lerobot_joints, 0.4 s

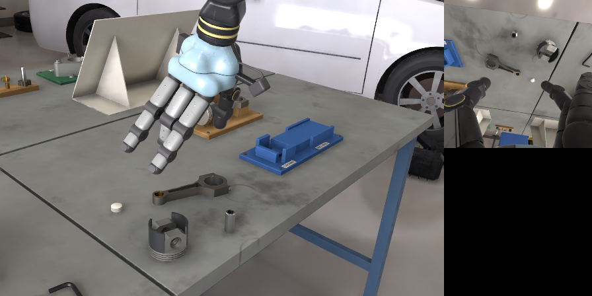R joints 3 30 -2 117 -19 19 -64, 697 -85 188, 24 -14 -96, 24 97 -9, 105, tips 0 -69 176, 30 122 160, 0 59 178, -30 122 160. Torso joints 566. Camera 381 553 490, 35 -84 -42, -91 -41 5
{"j1.pos": 2.9, "j2.pos": 30.0, "j3.pos": -2.0, "j4.pos": 117.1, "j5.pos": -18.8, "j6.pos": 19.5, "j7.pos": -64.0, "grip.pos": 69, "thumb_x.pos": 0.0, "thumb_y.pos": -69.2, "thumb_z.pos": 176.3, "index_x.pos": 30.3, "index_y.pos": 121.7, "index_z.pos": 159.7, "middle_x.pos": 0.0, "middle_y.pos": 59.1, "middle_z.pos": 178.0, "ring_x.pos": -30.3, "ring_y.pos": 121.7, "ring_z.pos": 159.7, "t1.pos": 566.2}

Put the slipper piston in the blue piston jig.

{"j1.pos": -11.2, "j2.pos": 31.7, "j3.pos": -14.3, "j4.pos": 121.4, "j5.pos": -21.5, "j6.pos": 10.2, "j7.pos": -51.3, "grip.pos": 61, "thumb_x.pos": 0.0, "thumb_y.pos": -62.2, "thumb_z.pos": 175.8, "index_x.pos": 30.3, "index_y.pos": 125.1, "index_z.pos": 156.4, "middle_x.pos": 0.0, "middle_y.pos": 55.8, "middle_z.pos": 177.9, "ring_x.pos": -30.3, "ring_y.pos": 125.1, "ring_z.pos": 156.4, "t1.pos": 566.2}
